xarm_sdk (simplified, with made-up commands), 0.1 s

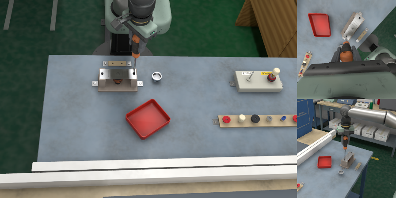R 554 -5 229, 0 0 -100, -77 -64 0, 33. Base. Camera 1269 -106 1067, -51 13 -85, 7 99 10
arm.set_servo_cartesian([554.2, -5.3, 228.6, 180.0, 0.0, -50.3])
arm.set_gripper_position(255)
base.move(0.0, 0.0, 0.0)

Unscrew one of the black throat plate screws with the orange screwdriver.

arm.set_servo_cartesian([554.3, -5.2, 232.6, 179.5, 0.0, -51.8])
arm.set_gripper_position(1)
base.move(0.2, 0.0, 0.0)
